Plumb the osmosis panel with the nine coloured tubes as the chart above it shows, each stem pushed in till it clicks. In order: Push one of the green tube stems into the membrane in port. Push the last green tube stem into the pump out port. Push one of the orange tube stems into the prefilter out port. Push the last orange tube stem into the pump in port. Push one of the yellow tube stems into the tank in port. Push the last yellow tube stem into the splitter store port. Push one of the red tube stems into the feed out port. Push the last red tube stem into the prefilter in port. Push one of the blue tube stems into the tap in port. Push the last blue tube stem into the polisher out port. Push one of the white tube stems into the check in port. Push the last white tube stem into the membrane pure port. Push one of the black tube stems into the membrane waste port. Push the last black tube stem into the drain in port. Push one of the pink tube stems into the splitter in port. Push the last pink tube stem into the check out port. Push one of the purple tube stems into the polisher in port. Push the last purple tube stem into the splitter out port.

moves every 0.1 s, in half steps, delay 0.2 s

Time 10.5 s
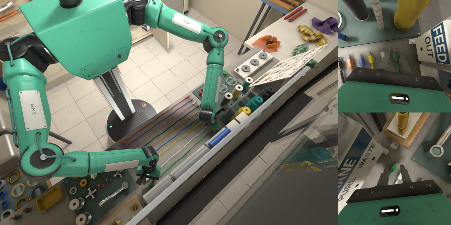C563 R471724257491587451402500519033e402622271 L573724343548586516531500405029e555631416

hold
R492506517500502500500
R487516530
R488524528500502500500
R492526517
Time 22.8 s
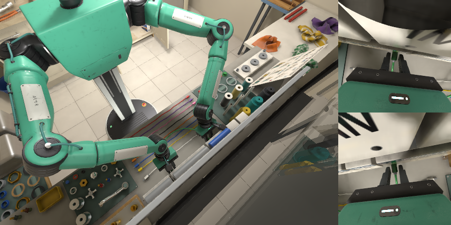C563 R502712272531586459420500440024e412612275 L555714315529589464422500437024e557620415

R469454534500510500500 L469454534500490498500
R458452546500518500500 L461450549500482498500
R452458545502526500500 L463458557500474498500e505484519
R448468540502532500500 L471470559502470500500e504488517
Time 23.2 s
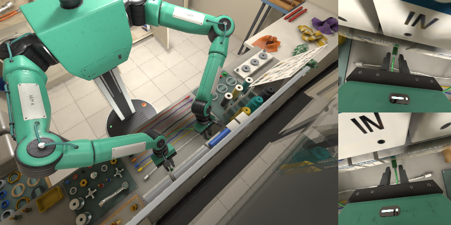C563 R499706276529586458418500443024e411608274 L551708319530589465424500434024e558618419

R447484526500534500500 L485484555502466500500e504494516
R446496514500536502500 L495494553500464498500e501508512
R448498507500538502500 L503498551500462498500e501508512
R448498505500538500500 L503500553500462500500
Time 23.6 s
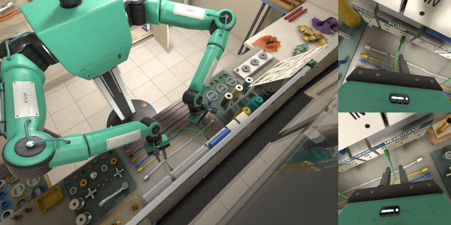C563 R488699285520586453407501462024e409604273 L546701331538589473440501420024e559615424

R446500507500538500500 L503500553500462500500
R444500508500538500500 L501500551501462498500
R444500508500538500500 L503500551501462498500
R446500505500536500500 L503500551500462498500
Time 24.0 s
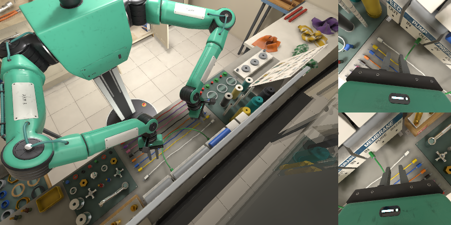C563 R478699286506586449401501489024e407605272 L547701342544588484465500406024e560616428

R446500505500538500500e490504494 L503500553500462498500
R446500505500538500500 L505498552502462500500
R448500505500538500500 L505498552502464500500
R448500505502538500500 L504498550500464498500
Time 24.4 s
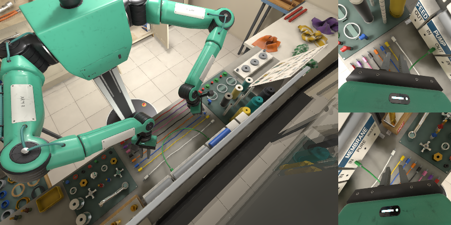C563 R466700288492586450401501517024e404607271 L548702353548587497492501400024e560618432

R445500503502538500500 L504500550500462498500
R445502503500538502500 L504502550500462498500
R451510504500536502500 L503508545500462498500
R460520504500536500500 L503520538500462500500
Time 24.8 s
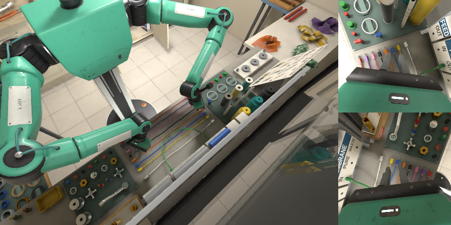C563 R456700289479587455410501544024e400609269 L549702364548587510520501402024e560620437

R472542503500538500500 L502542526502462500500e497518486
R484564502500538500500 L501562514501464498500
R494576500500530500500 L499576502500470498500
R498578499502522500500 L498578499500476500500
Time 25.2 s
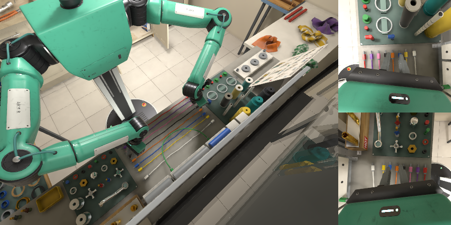C563 R447705290467586462426500567024e396614268 L551707372543587523547501412024e560623438

R500564500502514500500 L498564499500486500500
R499546502500506498500 L498544500
R497522503 L498522500498498499500
R497506503
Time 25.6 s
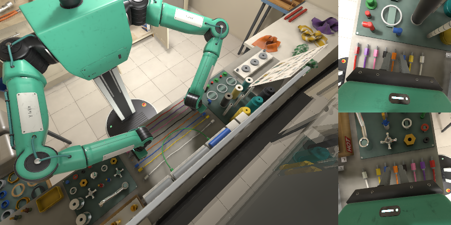C563 R447721289460587470439499579024e398626270 L551723372539586532562501421024e558631432

R500498500500500500500 L498496500500500500500
hold
hold
R500514500 L499514496500502500500
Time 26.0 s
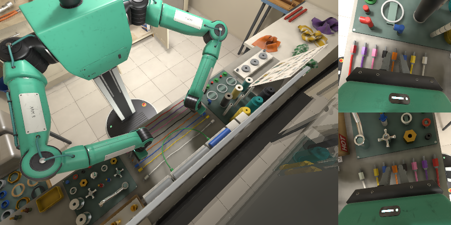C563 R447724289460587470439500580024e399628271 L551726372539587531562500422024e557633432

R501530498 L499528496500504500500
R502534500 L500532498
R500526502 L498524499
R499514502 L496512501
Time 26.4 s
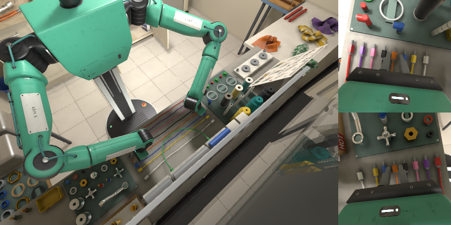C563 R447727289460587470439500580024e400630272 L551729372539587531561500421024e557634431

L498502500
L498498500
hold
R498498500500500498476 L498498500500500500476
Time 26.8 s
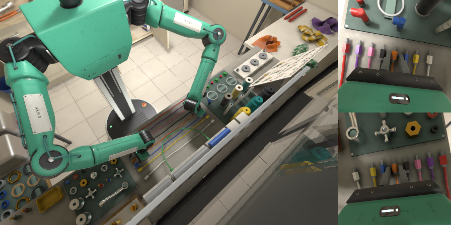C563 R448731289460586470439500580024e401632273 L551733372539587531561500421024e556636430

hold
hold
hold
hold
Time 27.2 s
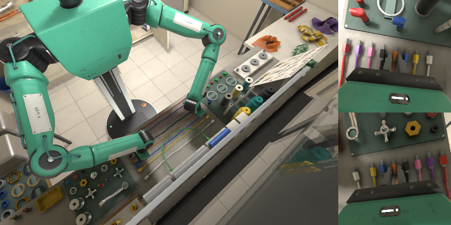C563 R448731289461587470439500580015e401632273 L551733371539587531561501421015e556636430

hold
R493482506 L493478506
R490464511500498500500 L486456512
R486450518 L482440517500502498500
R481442523500494500500 L479432522500506498500
R480432528500488502500 L477426522500512500500
